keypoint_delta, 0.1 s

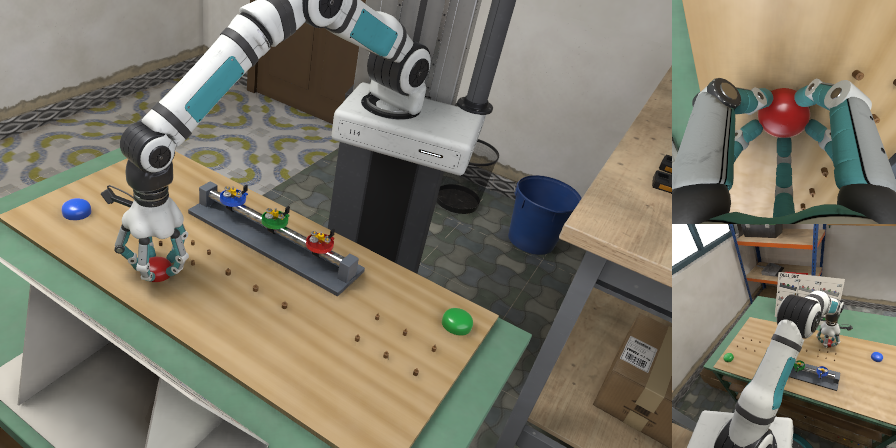R -252 776 890, 0 100 0, 98 0 21, 48, tips 0 -32 146, 30 -10 146, 19 26 146, -19 26 146, -31 -10 146. Base. Camera 812, 7 58 81, 99 -12 0

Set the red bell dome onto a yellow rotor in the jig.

R506480501515501502486501498t500511496i484505493m490485492r511486492l517506493 B500500500
